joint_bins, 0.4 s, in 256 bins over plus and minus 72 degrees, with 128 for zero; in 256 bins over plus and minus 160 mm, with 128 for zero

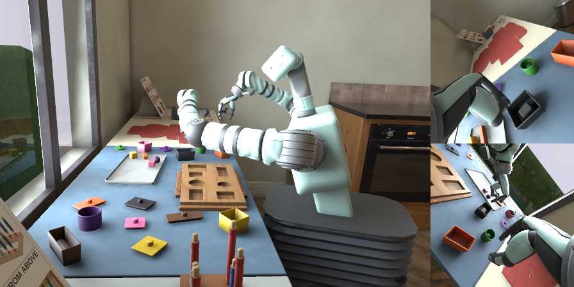R joints 22 95 26 116 130 -90 32, 480 -344 972, 1 1 -100, 86 50 1, 18, tips 13 18 104, 12 61 105, 6 36 62. L joints 108 15 -55 61 95 -81 34, 610 -168 901, 0 0 -100, -55 83 0, 0, tips 18 -37 68, 15 -40 104, 6 -37 63. Torso joints 104. Base. Camera 114 1103 1247, 26 -93 -26, -96 -28 5

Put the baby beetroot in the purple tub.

128 128 128 128 128 128 128 57 128 128 128 128 128 128 128 128 128 128 128 128 128 128 128 128 26 125 141 153 127 103 130 128 128 128 128 128 128 128
